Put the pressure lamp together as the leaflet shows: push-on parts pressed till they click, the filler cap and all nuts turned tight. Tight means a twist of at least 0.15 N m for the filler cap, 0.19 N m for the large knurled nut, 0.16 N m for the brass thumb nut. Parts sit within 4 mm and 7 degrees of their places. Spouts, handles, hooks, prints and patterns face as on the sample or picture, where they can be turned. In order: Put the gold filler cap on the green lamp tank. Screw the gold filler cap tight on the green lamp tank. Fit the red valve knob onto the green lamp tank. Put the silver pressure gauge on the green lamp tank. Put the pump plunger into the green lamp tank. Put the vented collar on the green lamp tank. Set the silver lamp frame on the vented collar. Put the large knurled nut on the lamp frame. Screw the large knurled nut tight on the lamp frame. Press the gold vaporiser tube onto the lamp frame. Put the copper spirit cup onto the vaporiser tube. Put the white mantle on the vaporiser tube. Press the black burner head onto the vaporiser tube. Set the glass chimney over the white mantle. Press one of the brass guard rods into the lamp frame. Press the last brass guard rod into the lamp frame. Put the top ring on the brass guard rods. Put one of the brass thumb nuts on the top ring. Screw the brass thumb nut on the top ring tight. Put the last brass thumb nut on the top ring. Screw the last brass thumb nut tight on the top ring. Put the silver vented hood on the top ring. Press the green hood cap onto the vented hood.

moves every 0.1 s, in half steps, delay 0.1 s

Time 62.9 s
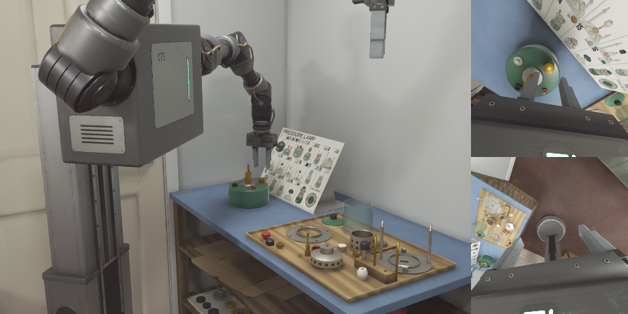C513 R559514478500600500472500404110e495449465 L521628733500600501587500452040e494515691

L499520391
L500530373
L499532367
L497532364
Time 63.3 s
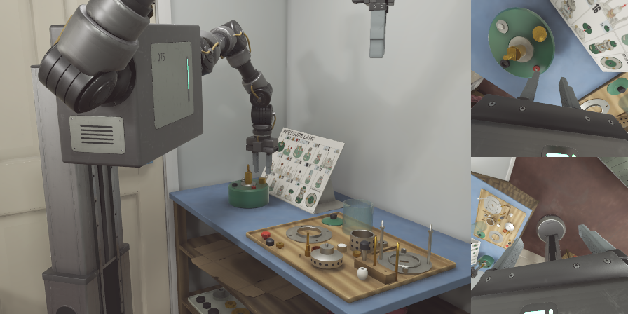C513 R559514478500600500472500404110e495449465 L521630713500600501588500452040e492508691

L498532366
L498534366
L498534366
L498534366
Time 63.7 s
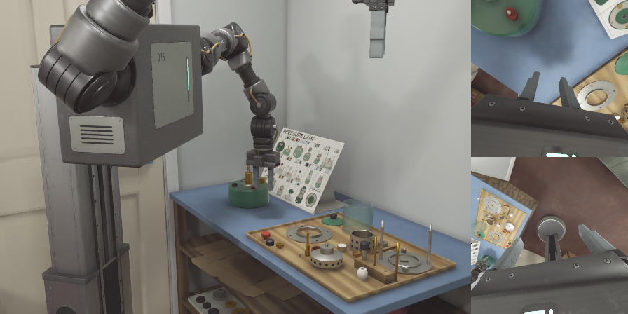C513 R559514478500600500472500404110e495449465 L520637685500600501588500452040e493511691

L497532368
L498532366
L498532370
L497530380
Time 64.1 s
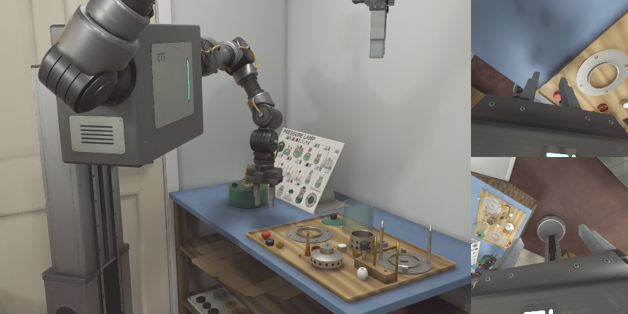C513 R559514478500600500472500404110e495449465 L520644658500600501588500452040e498524689

L500526400e537576473
L499528433e529558475
L499530463e519540481
L496520486
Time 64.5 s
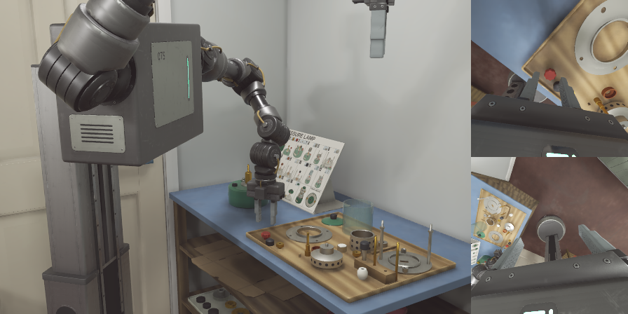C513 R559514478500600500472500404110e495448464 L520649637500600500587500452040e506540684

hold
hold
L500500500
hold
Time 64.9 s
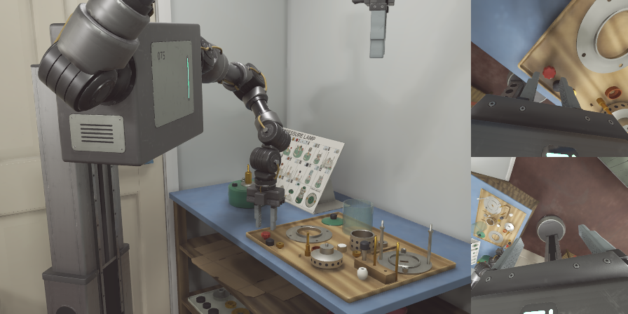C513 R559514478500600500472500404110e495448464 L519652635500600501588500452040e507543683

L501506502
L500518504497500499500
L499528505
L499534503
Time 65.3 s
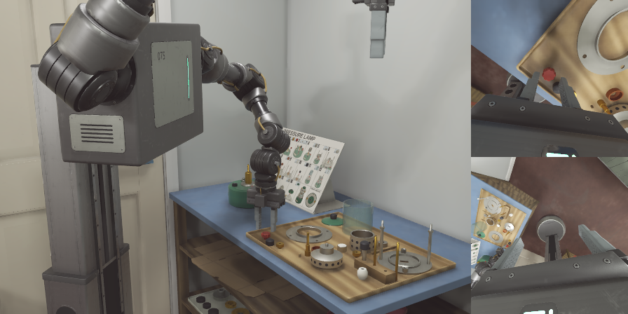C513 R559514478500600500472500404110e495448464 L519654636500600500588500452040e506543683

L500528500
L500518500
hold
hold
